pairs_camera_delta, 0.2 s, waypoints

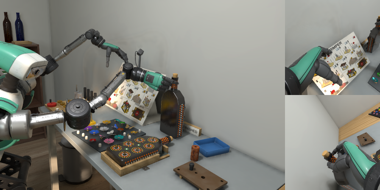R 146 -62 1171, 86 18 47, 41 29 -86, 14, tips 17 29 124, 16 70 125, 6 45 63, -10 43 56, -22 41 51. L -149 -186 1448, 24 97 6, -93 25 -28, 96, tips 15 12 123, 21 -106 124, 4 -106 125, -13 -107 122, -28 -104 102. Base. Camera 555, 4 -95 -30

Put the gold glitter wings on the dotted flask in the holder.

R: position x=-1 y=-2 z=-1 grip=+1 thumb thumb_x=+1 thumb_y=-2 thumb_z=+0 index index_x=+1 index_y=+0 index_z=+0 middle middle_x=+0 middle_y=+0 middle_z=+0 ring ring_x=+0 ring_y=+0 ring_z=+0 little little_x=+1 little_y=-1 little_z=+1 | L: position x=-1 y=-1 z=+0 rotation rx=+0.0 ry=+0.0 rz=-0.1 | base forward=+0 left=+0 turn_left=+0.0
